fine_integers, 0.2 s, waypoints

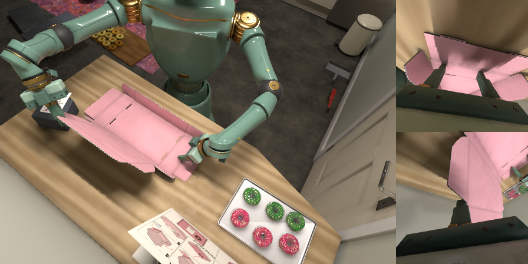R 674 -282 212, 38 41 -83, -53 83 17, 0. L 586 109 18, -22 -54 -81, 92 -39 0, 73. Base. Camera 1021 162 873, -53 -2 -85, -18 98 8
67413,-28175,21153,-6707,25221,4252,0,58585,10935,1807,22502,14958,-7246,7261,0,0,0

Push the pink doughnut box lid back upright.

63608,-25989,22869,-6515,26013,5342,0,58538,10885,859,22545,14985,-7163,7246,10,-3,-1
